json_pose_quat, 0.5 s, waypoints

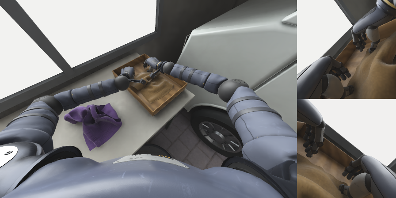R 698 50 31, 36 34 -87, 64 59 50, 20, tips 15 30 125, 21 64 126, 4 64 126, -12 65 122, -28 67 109. L 607 143 30, 40 2 -92, -91 -3 -40, 19, tips 15 -30 125, 21 -64 125, 4 -65 125, -13 -64 122, -28 -67 109. Base. Head 3 58. Camera 118 4 536, 53 3 -85, 6 -100 0
{"right": {"position": [0.698, 0.050, 0.031], "rotation": [0.102, 0.388, 0.885, 0.235], "gripper": 0.020, "thumb": [0.015, 0.030, 0.125], "index": [0.021, 0.064, 0.126], "middle": [0.004, 0.064, 0.126], "ring": [-0.012, 0.065, 0.122], "little": [-0.028, 0.067, 0.109]}, "left": {"position": [0.607, 0.143, 0.030], "rotation": [0.149, -0.703, 0.680, -0.142], "gripper": 0.019, "thumb": [0.015, -0.030, 0.125], "index": [0.021, -0.064, 0.125], "middle": [0.004, -0.065, 0.125], "ring": [-0.013, -0.064, 0.122], "little": [-0.028, -0.067, 0.109]}, "base": [0.000, 0.000, 0.000], "head": [0.058, 1.011]}

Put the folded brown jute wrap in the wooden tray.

{"right": {"position": [0.732, 0.081, 0.029], "rotation": [0.101, 0.385, 0.888, 0.230], "gripper": 0.021, "thumb": [0.015, 0.028, 0.125]}, "left": {"position": [0.638, 0.175, 0.029], "rotation": [0.149, -0.703, 0.680, -0.143], "gripper": 0.020, "ring": [-0.013, -0.065, 0.122]}, "head": [0.055, 1.010]}
